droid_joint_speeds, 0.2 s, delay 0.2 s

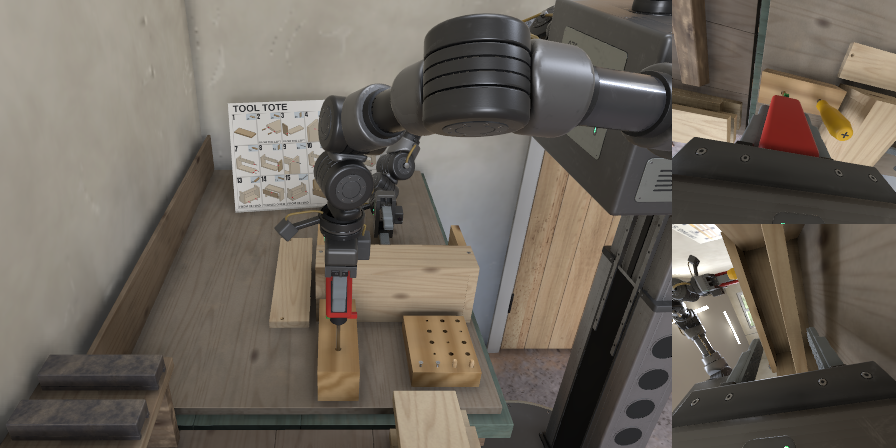R joints 46 50 -102 87 9 48 -46, 418 -165 96, 4 100 -9, 0 -9 -100, 62. L joints 105 19 -125 96 -59 10 -16, 548 182 208, 2 0 -100, -3 -100 0, 42. Torso joints 840. Base. Camera 585 860 741, -4 -86 -51, -100 4 1

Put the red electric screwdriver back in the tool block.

[0.00, 0.00, 0.00, 0.00, 0.00, 0.00, 0.00, 0.43, -0.12, -0.01, -0.03, -0.05, 0.05, -0.09, -0.03, 0.71, 0.000, 0.000, 0.000, 0.00]
